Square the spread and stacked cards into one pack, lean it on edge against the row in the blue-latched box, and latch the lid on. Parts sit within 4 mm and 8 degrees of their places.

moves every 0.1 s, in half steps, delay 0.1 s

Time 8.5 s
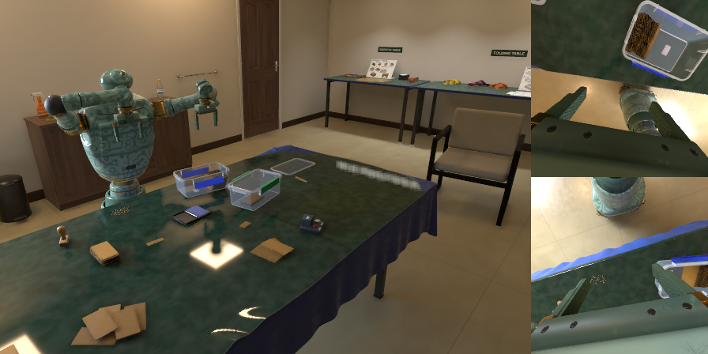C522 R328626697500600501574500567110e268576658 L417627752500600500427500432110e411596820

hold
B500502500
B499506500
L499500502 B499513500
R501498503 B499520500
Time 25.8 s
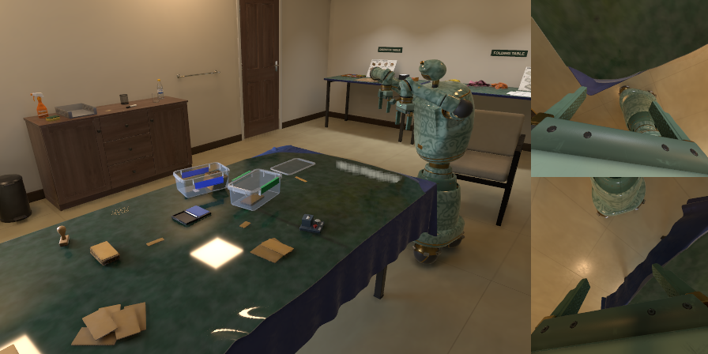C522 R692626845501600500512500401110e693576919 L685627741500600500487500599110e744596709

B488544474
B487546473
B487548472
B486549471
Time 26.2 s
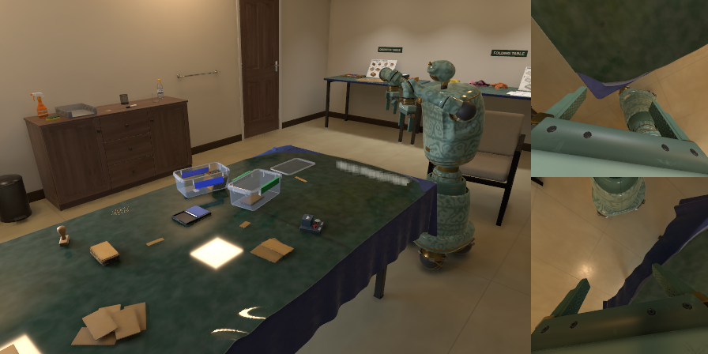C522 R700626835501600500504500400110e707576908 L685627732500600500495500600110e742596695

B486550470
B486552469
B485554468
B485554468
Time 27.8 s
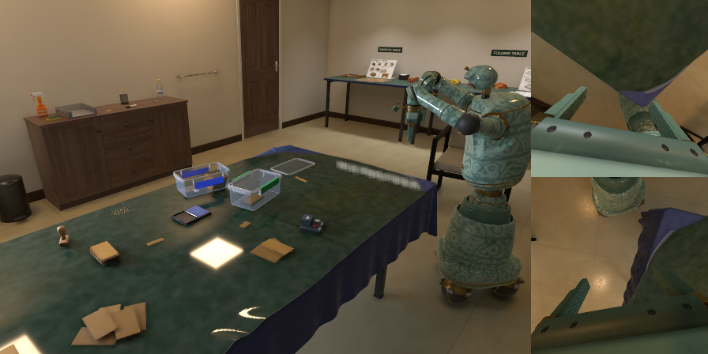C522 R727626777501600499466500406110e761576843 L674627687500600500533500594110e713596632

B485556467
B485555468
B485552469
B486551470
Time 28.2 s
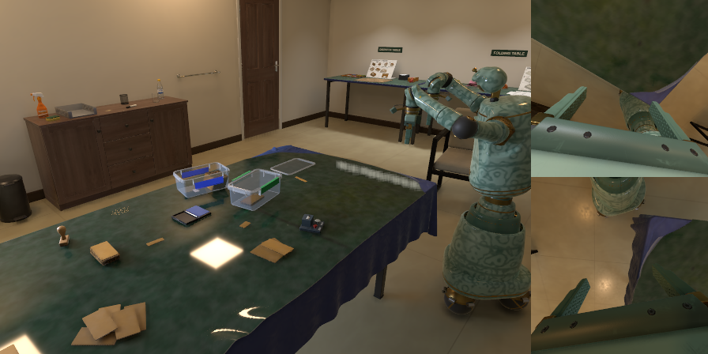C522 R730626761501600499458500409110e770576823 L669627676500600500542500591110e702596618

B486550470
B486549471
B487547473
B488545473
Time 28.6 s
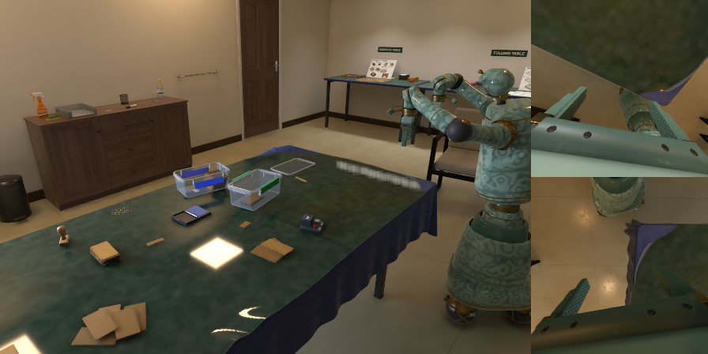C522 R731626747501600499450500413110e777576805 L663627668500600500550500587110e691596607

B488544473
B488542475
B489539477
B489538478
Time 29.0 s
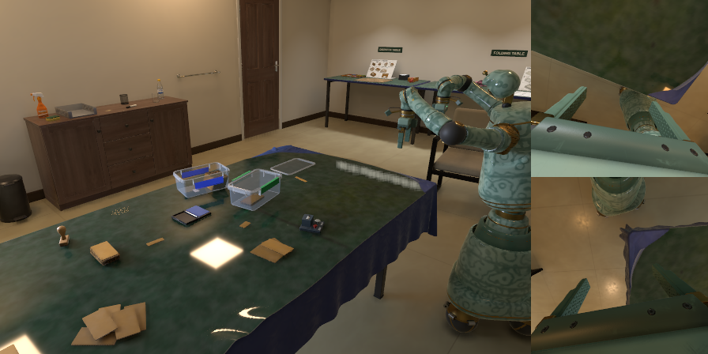C522 R731626734501600499443500418110e781576789 L658627661500600500556500583110e680596597

B490535479
B490533480
B491530482
B492528484
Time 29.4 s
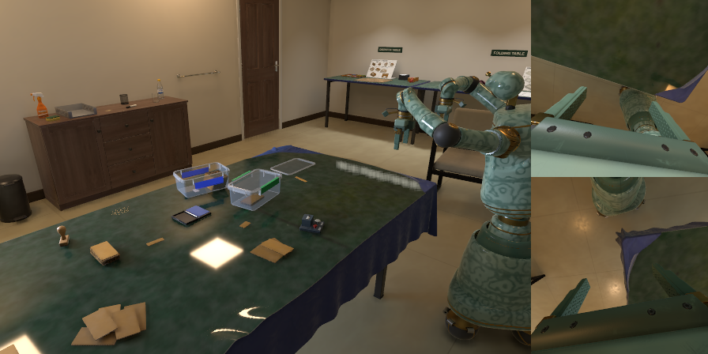C522 R731626724500600499438500421110e784576775 L653627655500600500561500579110e671596590

B493526485
B493523486
B494520488
B495517490
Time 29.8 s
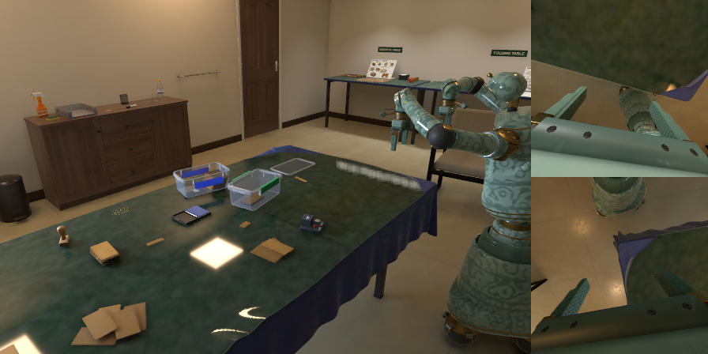C522 R730626717501600499435500424110e786576765 L649627651500600500564500576110e664596586

B496514491
B496512492
B497509494
B498507497
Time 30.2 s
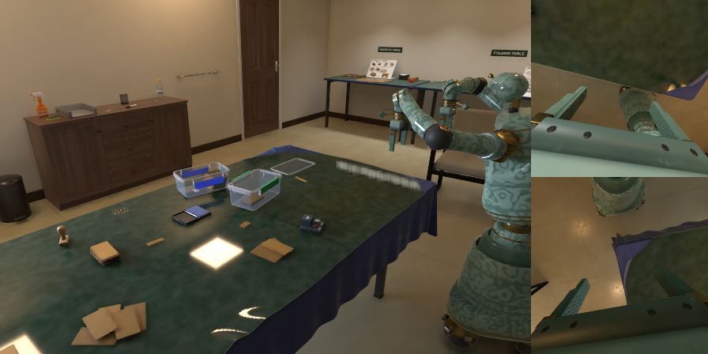C522 R730626713500600499433500426110e786576759 L647627650500600500566500575110e660596583

B499504498
hold
hold
hold
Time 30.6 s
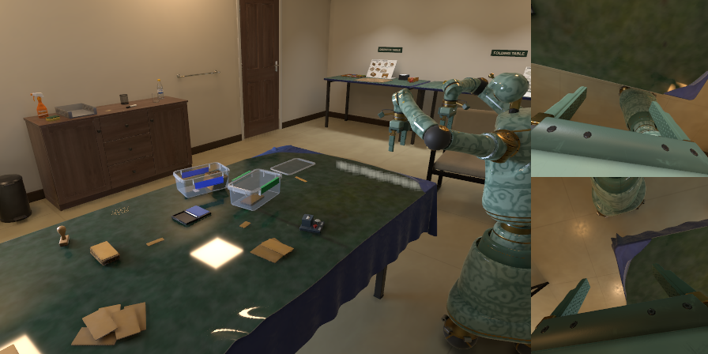C522 R730626712500600499433500426110e786576757 L646627649500600500567500574110e659596582

hold
hold
B500501500
B500504500
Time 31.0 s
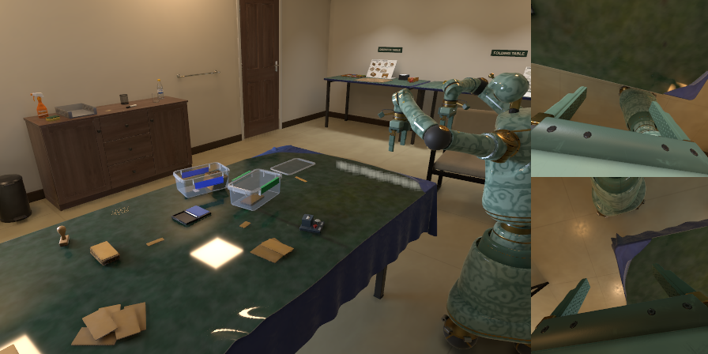C522 R730626712500600499433500426110e786576757 L646627649500600500567500575110e659596582

B500507500
B501510499
B501513499
B501517499
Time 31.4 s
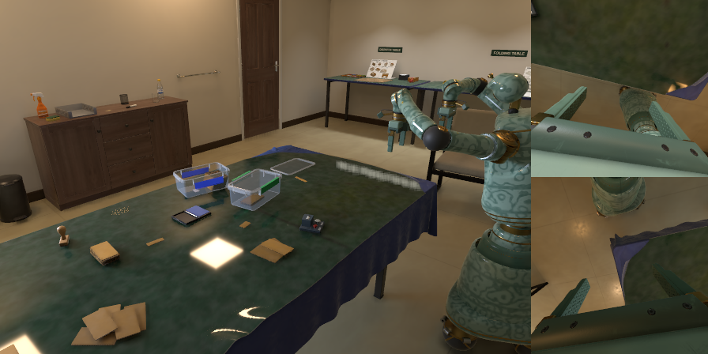C522 R727626710500600499433500426110e785576755 L644627647500600500567500574110e657596581

B500520499
B501523499
B501526499
B501528499
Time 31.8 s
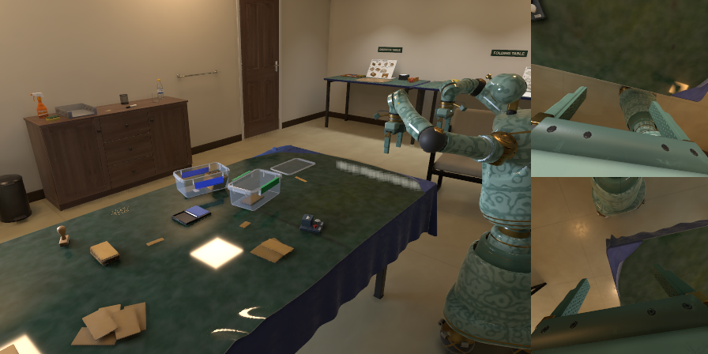C522 R722626704500600499433500426110e779576750 L638627641500600500567500574110e651596575

B501531498
B501534498
B501537498
B502539498
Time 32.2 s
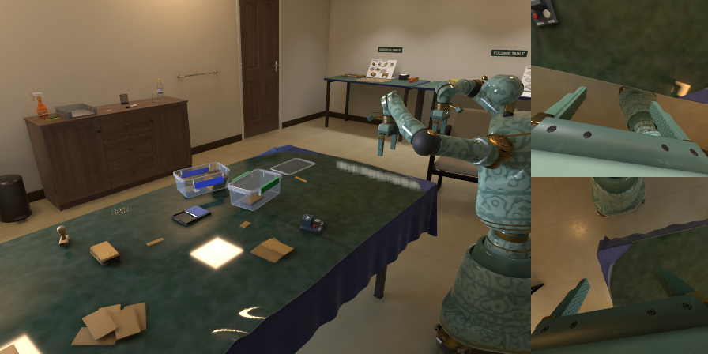C522 R713626695500600499432500427110e771576740 L629627632500600500567500574110e642596567

B502542498
B502545498
B502547498
B502549498
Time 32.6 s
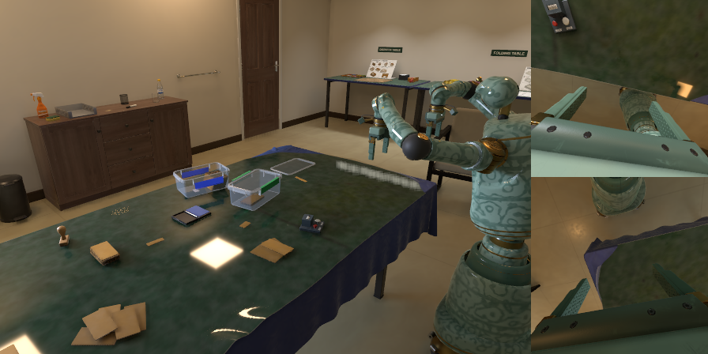C522 R700626682500600499432500427110e759576728 L616627620500600500568500573110e629596555

B502551497
B502553497
B502555498
B502558497
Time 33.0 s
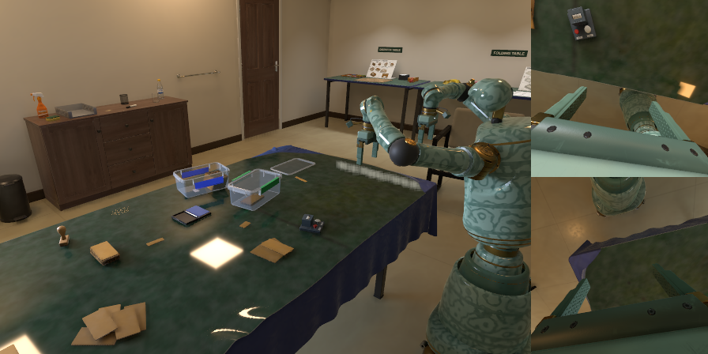C522 R683626665500600499431500428110e741576709 L598627604500600500568500573110e609596537

B502559497
B503561497
B503561497
B503564497
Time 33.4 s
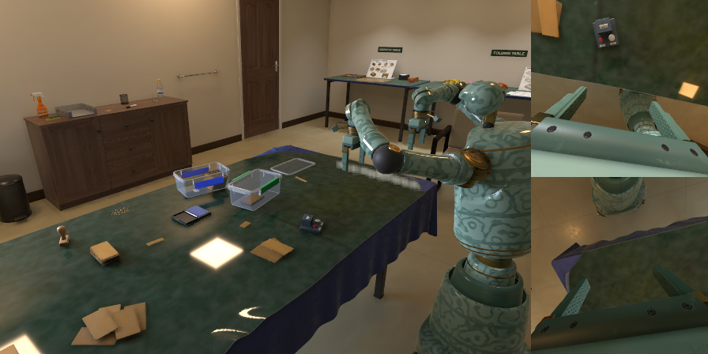C522 R668626650500600499431499428110e728576696 L583627590500600500569500572110e595596525

B502565497
B502566497
B503566497
B503567497
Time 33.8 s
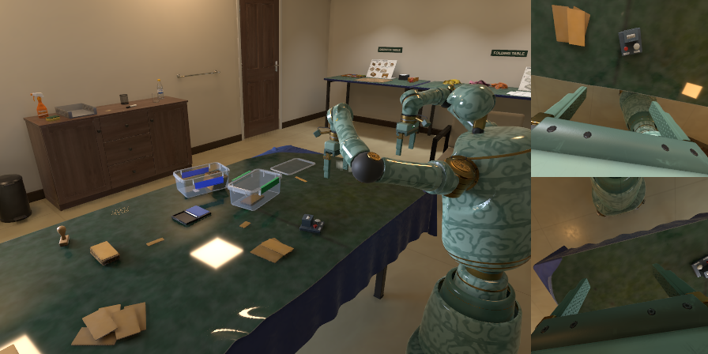C522 R648626632500600499430500429110e709576677 L563627572500600500570500572110e575596507

B503569496
B503569496
B503568497
B503569497
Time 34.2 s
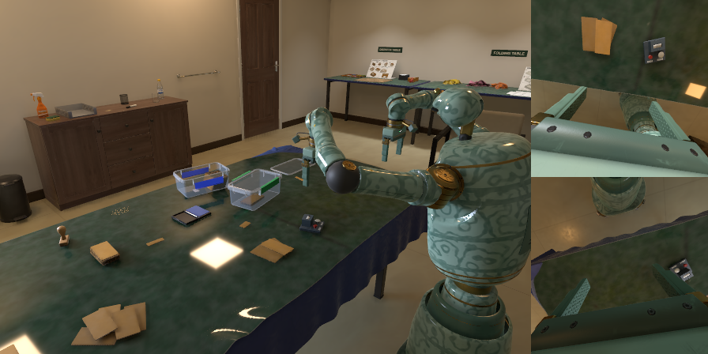C522 R628626613500600499429500429110e690576657 L542627554500600500570500571110e554596489

B503569497
B503568497
B503568496
B502569496
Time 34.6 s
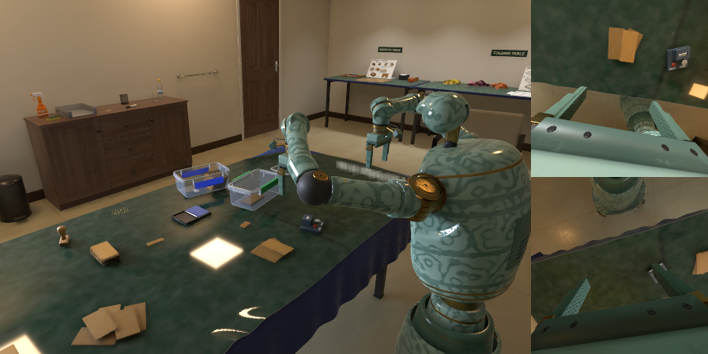C522 R607626594500600499429500430110e669576638 L520627536500600500571500570110e532596470

B502568497
B503567497
B503567497
B503565497
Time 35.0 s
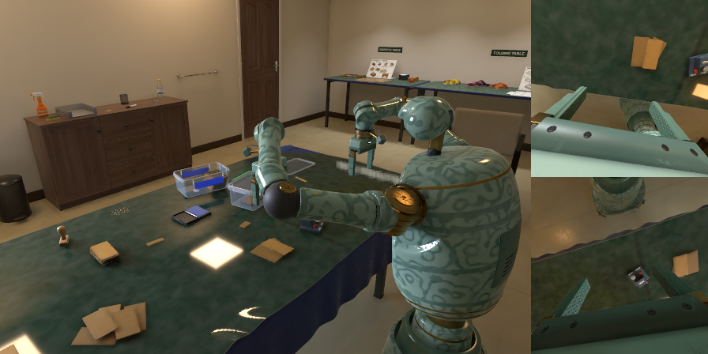C522 R587626575500600499428500431110e649576618 L499627518500600500572500570110e510596452

B503564497
B502564497
B502562497
B503559497
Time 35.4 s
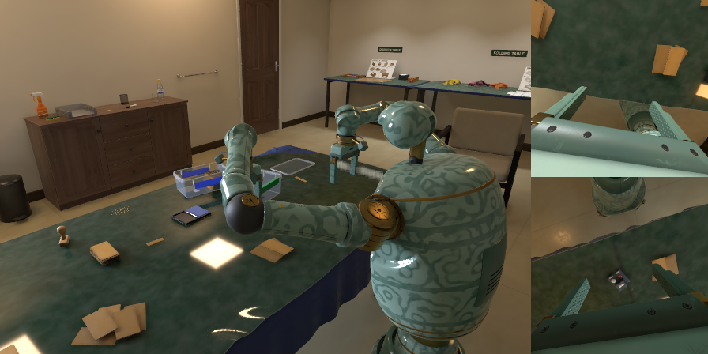C522 R567626557500600499427500431110e630576600 L479627501500600500572500569110e489596436

B503558497
B502557497
B502556497
B502554497
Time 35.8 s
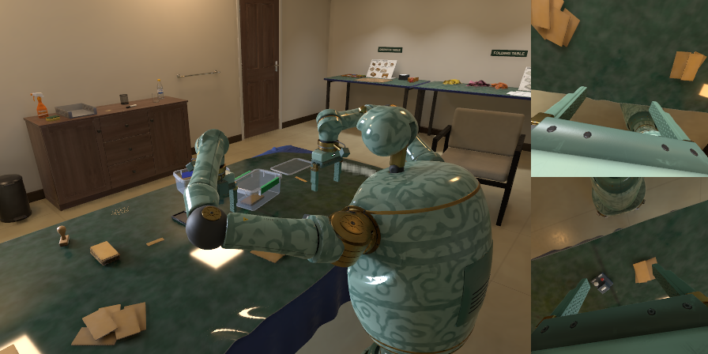C522 R550626542500600499427500432110e612576584 L461627487500600500573500568110e470596421

B502551498
B502548498
B502546498
B502544498
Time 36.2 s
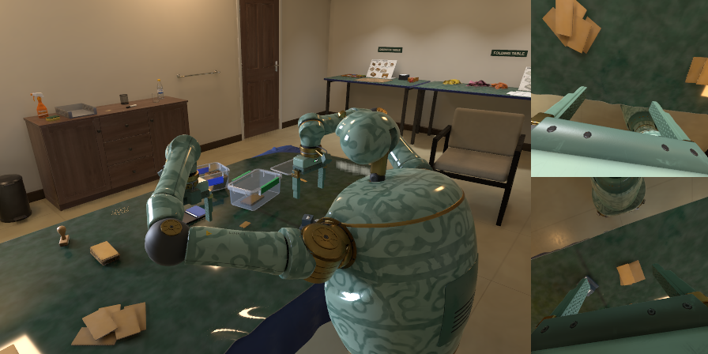C522 R534626529500600499426500433110e596576570 L445627474500600500573500568110e453596407

B502542498
B501539498
B501536498
B501534498
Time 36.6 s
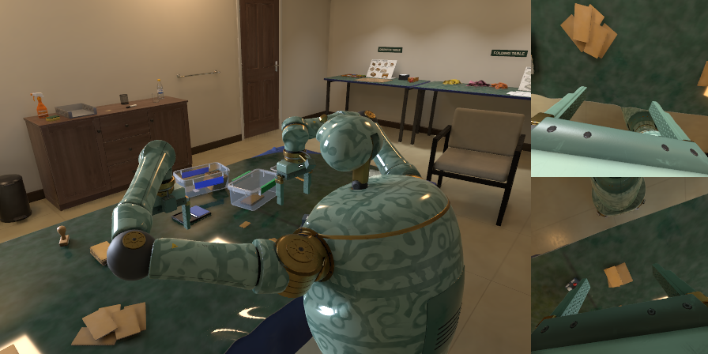C522 R521626518500600499426500433110e583576558 L432627463500600500574500567110e439596397

B501530499
B501528499
B501525499
B501522498
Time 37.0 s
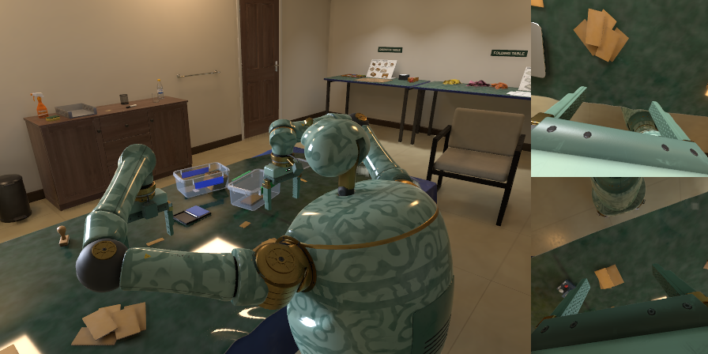C522 R512626510500600499425500433110e574576550 L422627456500600500574500567110e429596389

B501519499
B501516499
B501513499
B500510500
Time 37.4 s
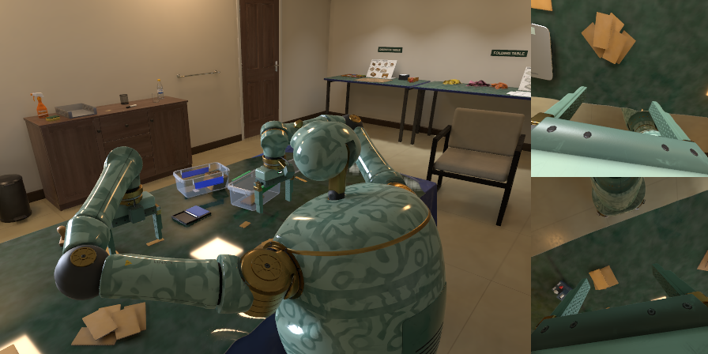C522 R506626505500600499425500434110e568576544 L416627451500600500574500567110e422596384

B500506500
B500503500
hold
hold
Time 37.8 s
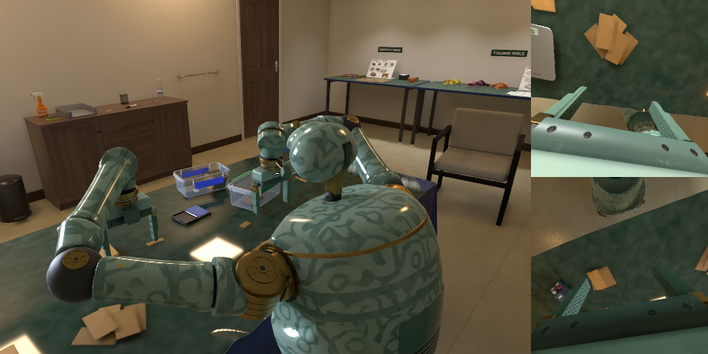C522 R504626504500600499425500434110e566576542 L415627450500600500574500567110e420596382

hold
R500506500 L500506500
R499520502e493524508 L499522502e501508498
R499538502498500499500e489542513 L499540502498500499500e497520497
R499552502e488552517 L497550501e494534498
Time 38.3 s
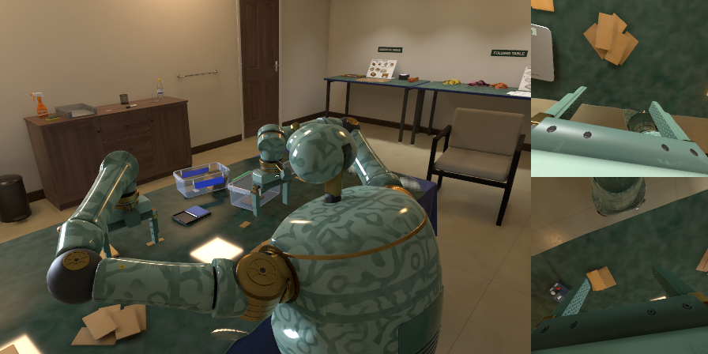C522 R504629504500600499425500434110e565578543 L415631450500600500574500567110e420596382

R497552501e488552517 L497552501e492540497
R501546498e486552516 L501548498e493542496
R503542497e486550516 L503542497e492542497
R503532497e489540513 L503528497e495536496
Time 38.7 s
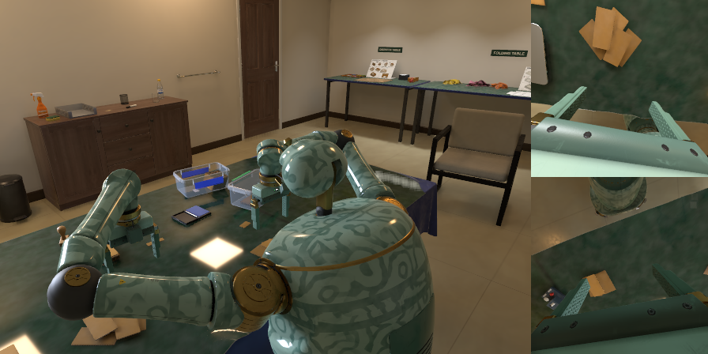C522 R504640504501600498425499434110e562589547 L414642450500600499574500567110e418604382

R503514497502500501500e493526508 L503512497502500501500e497524497
L503502497
R503496497
hold
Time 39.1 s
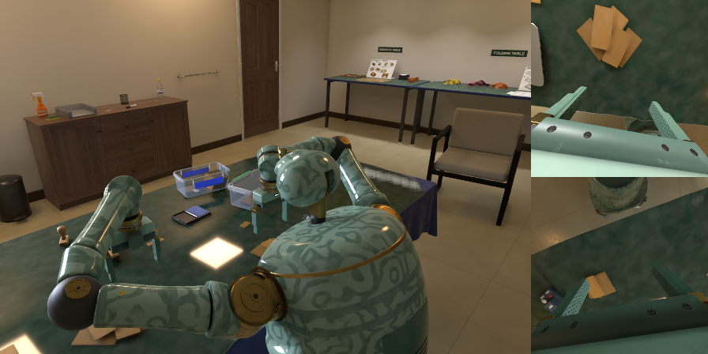C522 R504643504500600499425500434110e561595549 L415644450500600500574500567110e418610381

hold
R499518521500534500465
R501534540500566500500
R504542550500580500500
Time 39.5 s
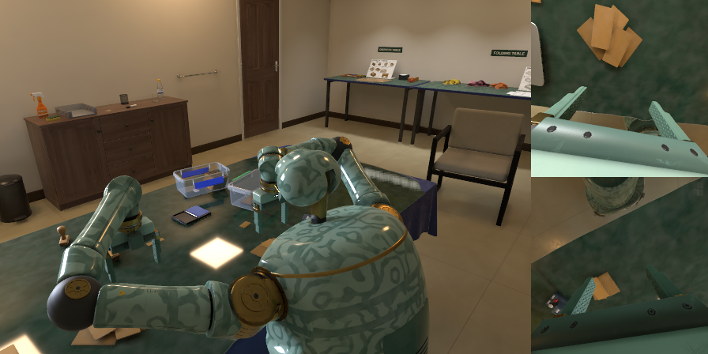C522 R504645506500600499416500446076e562596549 L415644450500600500574500567110e418610381

R502540549500582500500
R503540547500582500500
R503540547500582500500
R502540549502582501500
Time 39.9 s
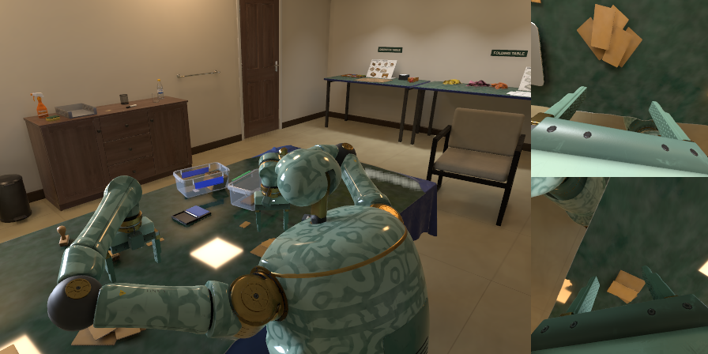C522 R505654517501600499400501503075e566603554 L415644450500600500574500567110e418610381

R502540549502582501500
R503540547502580501500
R503540547502580501500
R503538547502580501500
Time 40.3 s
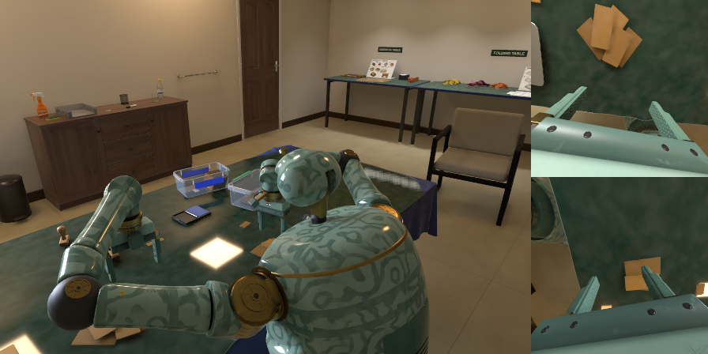C522 R505663527500600499419501559075e571610557 L415644450500600500574500567110e418610381

R502538549500580500500
R503540547500580500500
R503540547502582501500
R503540547502582501500
